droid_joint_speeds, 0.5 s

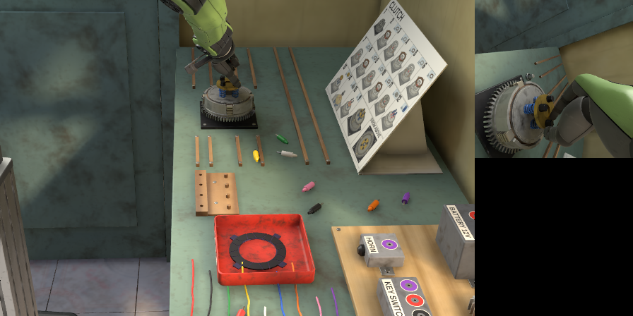R joints -36 60 89 -9 21, 350 -536 107, 24 -49 -84, 92 40 3, 5, tips 15 32 124, 16 62 126, 7 43 74, -10 40 66. Torso joints 918. Base. Camera -1148 -604 814, 85 3 -53, 5 -100 3

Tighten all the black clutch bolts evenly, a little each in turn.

[0.02, -0.01, 0.00, -0.02, -0.01, 1.00, 0.002, 0.011, -0.002, 0.002, -0.014, -0.004, 0.000, 0.000, 0.000, 0.000, 0.000, 0.000, 0.000, 0.000, 0.000, 0.000]
